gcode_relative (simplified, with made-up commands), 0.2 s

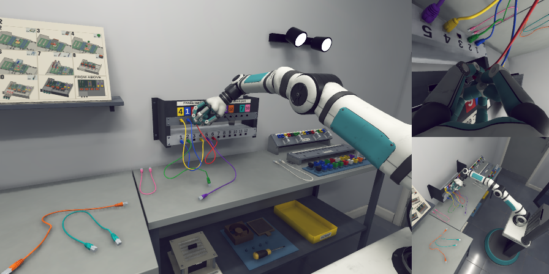R 853 95 1107, 27 69 -67, -12 71 69, 5, tips 0 0 138, -14 5 114, 9 12 145, -4 15 139, 21 7 89. Base. Camera -11 447 1308, 87 -40 -27, -41 -91 2

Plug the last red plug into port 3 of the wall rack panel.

G91 G1 X0.1 Y1.5 Z-0.5 A0.0 B0.0 C0.0 S0.0
